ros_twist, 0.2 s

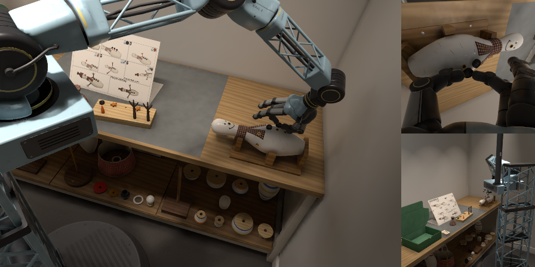R 844 -180 172, -5 40 -91, -46 80 38, 14, tips 0 -20 157, 30 95 176, 0 18 160, -30 95 176. Base. Camera 23 -619 961, 48 51 -71, 79 -61 10

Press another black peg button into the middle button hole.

twist: {linear: {x: -0.004, y: -0.002, z: -0.035}, angular: {x: 0.04, y: 0.05, z: 0.00}}
gripper: {position: 0.000}
thumb: {thumb_x: 0.000, thumb_y: 0.000, thumb_z: 0.000}
index: {index_x: 0.000, index_y: 0.000, index_z: 0.000}
middle: {middle_x: 0.000, middle_y: 0.000, middle_z: 0.000}
ring: {ring_x: 0.000, ring_y: 0.000, ring_z: 0.000}
cmd_vel: {linear: {x: 0.000, y: 0.000}, angular: {z: 0.00}}
